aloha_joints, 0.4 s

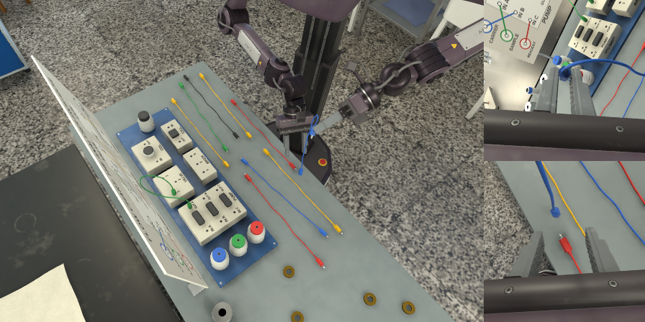R joints 14 6 -63 93 -7 -62 29, 393 164 104, 39 38 -84, 70 -71 0, 46. L joints 82 101 -105 137 -12 -6 15, 458 227 341, 71 -50 -50, -64 -16 -75, 12. Torso joints 920. Base. Camera 1013 349 1046, -44 -28 -85, -55 84 1
[1.423, 1.759, -1.830, 2.384, -0.208, -0.108, 0.270, 0.11, 0.240, 0.112, -1.103, 1.620, -0.120, -1.079, 0.504, 0.42, 0.920, 0.000, 0.000, 0.000]

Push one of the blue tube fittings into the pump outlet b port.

[1.445, 1.775, -1.784, 2.401, -0.264, -0.100, 0.314, 0.00, 0.256, 0.073, -1.116, 1.575, -0.113, -1.075, 0.501, 0.42, 0.920, 0.000, 0.000, 0.000]
